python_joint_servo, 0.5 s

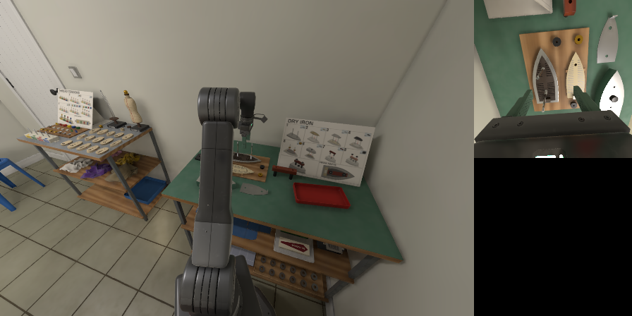R joints 21 46 50 0 85 102, 622 -287 155, 0 0 -100, -84 54 1, 82. Torso joints 346. Camera -84 -26 603, 77 -23 -60, -28 -96 0
arm.servo_j([0.369, 0.799, 0.864, 0.000, 1.482, 1.774])
arm.gripper.move(0.082)
torso.move(0.346)

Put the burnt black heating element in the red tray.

arm.servo_j([0.341, 0.929, 0.835, 0.001, 1.373, 1.802])
